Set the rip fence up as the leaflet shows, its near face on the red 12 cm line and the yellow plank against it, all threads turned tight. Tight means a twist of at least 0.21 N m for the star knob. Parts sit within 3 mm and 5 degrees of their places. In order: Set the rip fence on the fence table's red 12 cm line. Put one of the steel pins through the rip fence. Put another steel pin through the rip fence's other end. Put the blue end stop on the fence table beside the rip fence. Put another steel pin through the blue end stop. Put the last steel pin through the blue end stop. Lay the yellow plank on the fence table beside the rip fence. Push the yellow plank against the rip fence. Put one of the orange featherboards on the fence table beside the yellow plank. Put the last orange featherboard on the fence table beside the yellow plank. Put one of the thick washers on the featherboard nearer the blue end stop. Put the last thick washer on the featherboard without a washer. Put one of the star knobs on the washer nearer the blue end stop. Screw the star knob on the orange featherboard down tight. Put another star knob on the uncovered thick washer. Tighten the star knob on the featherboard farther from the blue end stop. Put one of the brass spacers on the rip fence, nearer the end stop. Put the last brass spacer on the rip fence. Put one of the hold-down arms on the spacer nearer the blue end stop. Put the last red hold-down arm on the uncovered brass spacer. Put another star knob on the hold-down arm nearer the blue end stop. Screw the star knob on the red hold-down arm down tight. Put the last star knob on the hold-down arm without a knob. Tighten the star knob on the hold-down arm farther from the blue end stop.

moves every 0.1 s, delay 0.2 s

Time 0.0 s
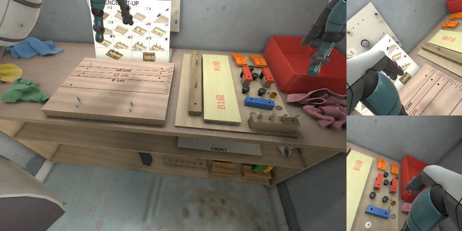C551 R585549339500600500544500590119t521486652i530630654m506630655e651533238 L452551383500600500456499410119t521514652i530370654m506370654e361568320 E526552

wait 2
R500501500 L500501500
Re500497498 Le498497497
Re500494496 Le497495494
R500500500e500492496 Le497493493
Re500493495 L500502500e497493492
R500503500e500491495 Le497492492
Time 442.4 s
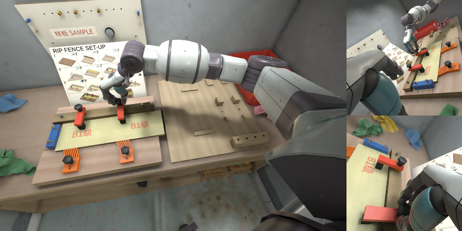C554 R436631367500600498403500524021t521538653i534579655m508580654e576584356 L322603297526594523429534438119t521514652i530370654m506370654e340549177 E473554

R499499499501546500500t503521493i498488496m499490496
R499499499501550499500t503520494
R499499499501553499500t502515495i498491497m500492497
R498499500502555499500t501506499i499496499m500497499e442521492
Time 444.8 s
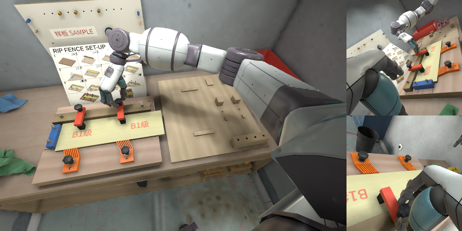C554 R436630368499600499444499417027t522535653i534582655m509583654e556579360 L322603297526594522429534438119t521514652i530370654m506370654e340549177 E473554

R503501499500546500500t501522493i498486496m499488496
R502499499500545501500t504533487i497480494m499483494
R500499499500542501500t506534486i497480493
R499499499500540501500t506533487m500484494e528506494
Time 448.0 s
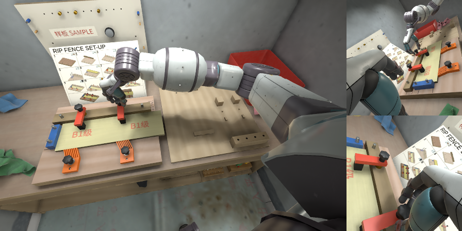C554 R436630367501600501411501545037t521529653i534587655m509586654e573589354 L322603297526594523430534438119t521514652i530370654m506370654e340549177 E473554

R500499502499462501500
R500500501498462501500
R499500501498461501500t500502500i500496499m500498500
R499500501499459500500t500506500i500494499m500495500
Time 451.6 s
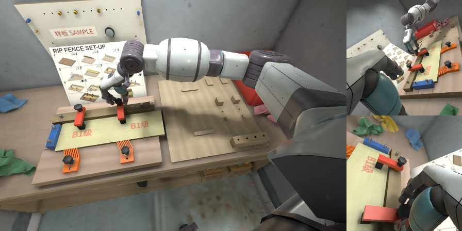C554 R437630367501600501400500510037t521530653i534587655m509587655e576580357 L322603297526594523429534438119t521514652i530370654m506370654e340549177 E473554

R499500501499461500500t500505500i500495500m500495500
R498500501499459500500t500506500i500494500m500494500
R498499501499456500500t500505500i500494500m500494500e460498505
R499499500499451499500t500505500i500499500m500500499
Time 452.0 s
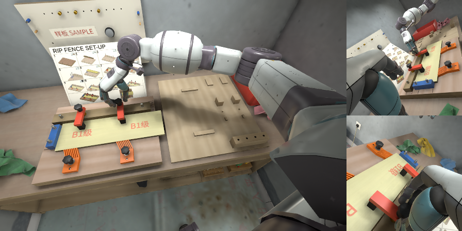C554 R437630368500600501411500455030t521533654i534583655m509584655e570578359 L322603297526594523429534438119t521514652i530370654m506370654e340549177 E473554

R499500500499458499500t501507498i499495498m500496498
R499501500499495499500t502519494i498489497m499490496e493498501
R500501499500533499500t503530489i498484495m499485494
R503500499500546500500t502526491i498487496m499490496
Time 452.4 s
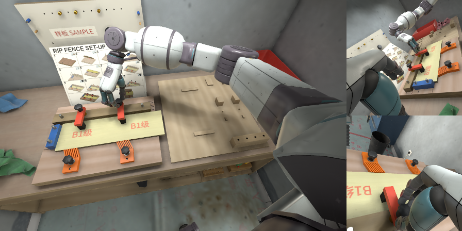C554 R436630368499600500451499413025t522536654i534581655m509581654e552578361 L322603297526594522429534438119t521514652i530370654m506370654e341549177 E473554

R502500499500545501500t503528490i498486496m499489496e542499496
R500500499500542501500i497485495m500488495
R499500499500540500500e528506493
R499500499500539501500t504526491i498486496e519522488
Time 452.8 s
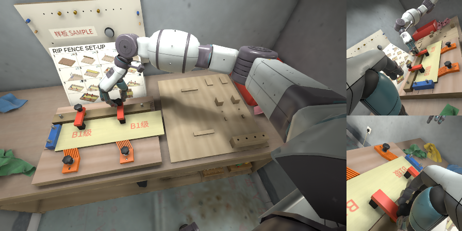C554 R436631368501600500412500452021t520538653i534580655m508580654e566578360 L322603297526594523429534438119t521514652i530370654m506370654e340549177 E473554

R500500499501539501500
R500500499501538500500t505525491i498488496m499489496e506517492
R500500499501538500500t505524492m499489496
R499500499501541500500t505523492
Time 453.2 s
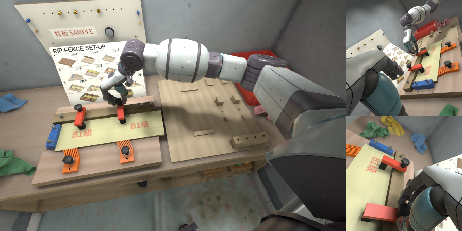C554 R437631367500600500401501516021t520538653i535579654m509580654e575583356 L322603297526594523430534438119t521514652i530370654m506370654e340549177 E473554

R499500499501544500500t505523492
R499500500501547500500t505524492
R499500500501551499500e458522494
R498500500501555499500t502515496i498492498m500494498
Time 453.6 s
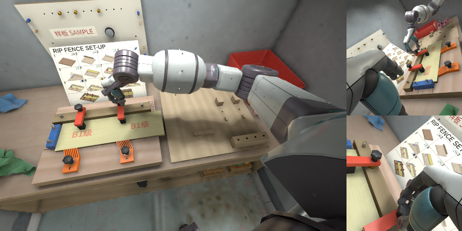C554 R437631367500600499428500570022t521538653i534580654m509579654e572591354 L322603297526594523429534438119t521514652i530370654m506370654e340549177 E473554

R498500500501556499500t500503500i500499500m500499500e440521490
R499500499501539499500t500499500i500501500m500501500
R499500500501497498500
R500499500501461499500i500501500m500501500e538482510
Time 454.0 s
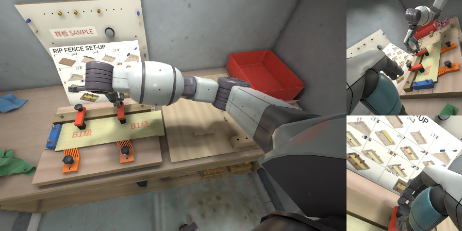C554 R436631367499600499490501599023t520536653i534580654m509580654e552601350 L322603297526594522429534438119t521514652i530370654m506370654e340549177 E473554

R503499501501447500500t500500499i500501500m500501500
R503499501500446501500t499497500i500504500m500504500
R501499501499449501500t500495500i500505500m500505500e543476507
R500499501499453501500i499505500m500503500
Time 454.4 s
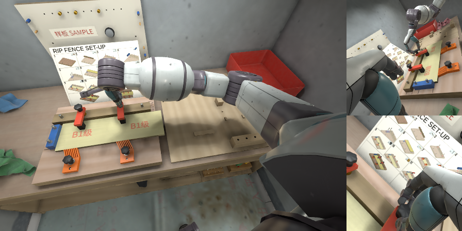C554 R436631367501600501447500585027t521535653i534582655m509582654e561596352 L322603297526594523429534438119t521514652i530370654m506370654e340549177 E473554

R500499501499457501500i499502500e522477507
R500499501498460502500e513475508
R500499501498461501500i500499500
R500499502499462501500
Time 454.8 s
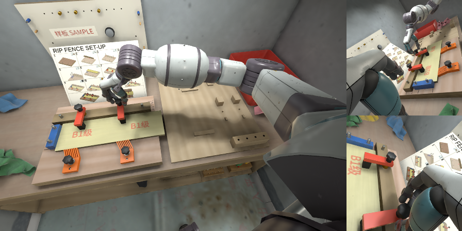C554 R437630367502600501408501540036t521530653i534587655m509586654e575586355 L322603297526594523430534438119t521514652i530370654m506370654e340549177 E473554

R500501501499462501500
R499500501498462500500
R498499501498459500500
R498499500499457500500m500501500
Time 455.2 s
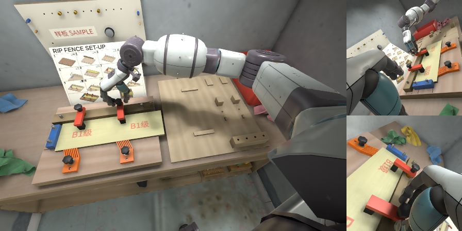C554 R437631368500600501403500477036t521530653i534586655m509586654e573580358 L322603297526594522429534438119t521514652i530370654m506370654e340549177 E473554

R499500500499453500500t500503500i500496500m500497500e455496506
R499500500499448499500t500507500i500495500m500493500
R498499500499459499500t500504500i500495500m500494500
R498500499500481499500t500504500i500501500m500502500
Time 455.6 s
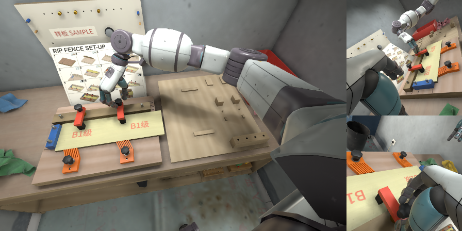C554 R437630368499600500438500422033t521531653i534584655m509585654e559579360 L322603297526594522429534438119t521514652i530370654m506370654e340549177 E473554

R500499500500495499500t500503500i500502500
hold
Rt501507498i499494499m500494499
Rt502520494i499487497m500486496
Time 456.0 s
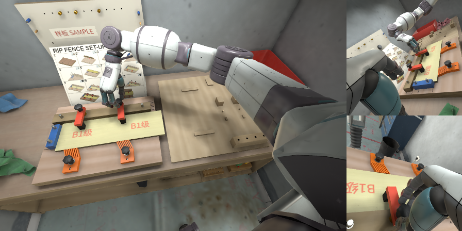C554 R437630368500600500461500408028t521535653i534583655m509584654e548578361 L322603297526594523430534438119t521514652i530370654m506370654e341549177 E473554

Rt504532487i498482494m499482493
R499500500500502500500t504534486i498483494m499483493
R500500499501518500500t504535486i497483494m499483493
R499501499501539499500i497483495e540503498
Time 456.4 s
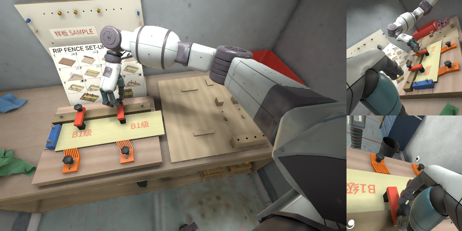C554 R437630368500600499461499408021t522538652i534579654m509581654e548578361 L322603297526594523430534438119t521514652i530370654m506370654e340549177 E473554

R499501499500547500500t504533487m499484494
R500501499500546501500t503532487i498484495m499485494
R500501500500543501500t503530489i498486495m500486495
R499501500500540501500t503528490i498487496m500487496
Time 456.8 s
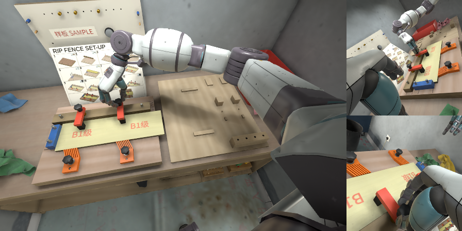C554 R436631368502600500419501441021t522538653i533579654m508580654e560579360 L322603297526594523429534438119t521514652i530370654m506370654e340549177 E473554

R499501500501538501500t503527490
R500501500501538501500t502525491i498488497m500488496e517507494
R500502500501538500500t502524492i498489497m500489496
R499502500500538500500t502523492
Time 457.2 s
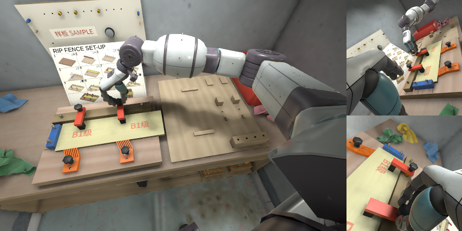C554 R436630367501600500400501496021t522538653i534579654m509580654e573579358 L322603297526594523430534438119t521514652i530370654m506370654e340549177 E473554

R499502500500539500500t502522493m499490496
R500502500501542500500i498490497
R500502500501545499500
R500502501501550499500t502523492e463521496
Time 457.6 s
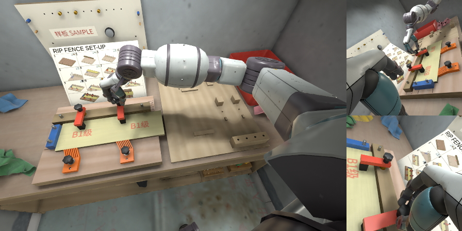C554 R436630367500600499411501545022t522538653i534579654m509580654e575585356 L322603297526594523430534438119t521514652i530370654m506370654e340549177 E473554

R500502501500554498500t501519494i499491497m500491497
R500502500500555498500t500508498i500497499m500497499
R500501500501550498500t500499500i500501500m500501500e444519491
R500501500501514498500
